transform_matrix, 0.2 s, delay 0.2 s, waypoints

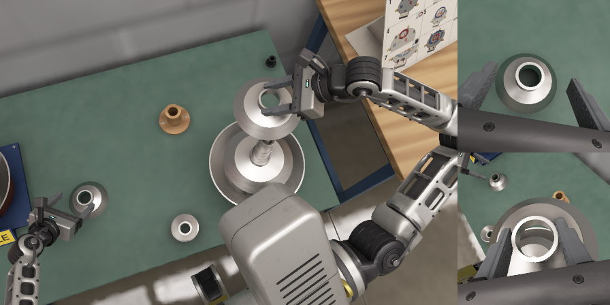R 428 -173 1149, 43 60 -68, 81 -58 0, 50. L 519 342 818, 47 -53 -70, -75 -66 0, 85. Base. Camera 167 120 1937, 24 -19 -95, -48 -87 5
right matrix: 0.396 0.813 0.426 0.428 0.554 -0.582 0.595 -0.173 0.732 0.000 -0.682 1.149; gripper: 0.050
left matrix: 0.467 -0.748 0.471 0.519 -0.525 -0.663 -0.534 0.342 0.712 0.002 -0.702 0.818; gripper: 0.085
base: 0.000 0.000 0.000

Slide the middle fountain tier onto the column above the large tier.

right matrix: 0.384 0.825 0.415 0.378 0.562 -0.565 0.603 -0.155 0.732 0.002 -0.681 1.140; gripper: 0.040
left matrix: 0.459 -0.755 0.469 0.518 -0.525 -0.656 -0.542 0.342 0.716 0.003 -0.698 0.818
